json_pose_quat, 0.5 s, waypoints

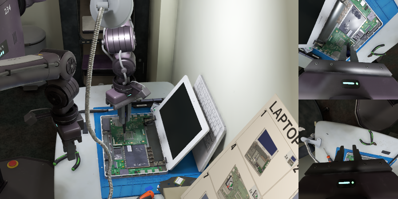R 366 -161 150, 0 0 -100, -64 77 0, 26. L 468 54 122, 1 0 -100, -59 -81 0, 11. Base. Camera 718 -893 916, -14 79 -59, 98 21 4
{"right": {"position": [0.366, -0.161, 0.150], "rotation": [0.000, 0.342, -0.940, 0.000], "gripper": 0.026}, "left": {"position": [0.468, 0.054, 0.122], "rotation": [0.001, -0.951, 0.308, -0.003], "gripper": 0.011}, "base": [0.000, 0.000, 0.000]}

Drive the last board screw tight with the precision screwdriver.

{"right": {"position": [0.365, -0.161, 0.150]}, "left": {"position": [0.468, 0.055, 0.112], "rotation": [0.002, -0.931, 0.365, -0.002], "gripper": 0.000}}
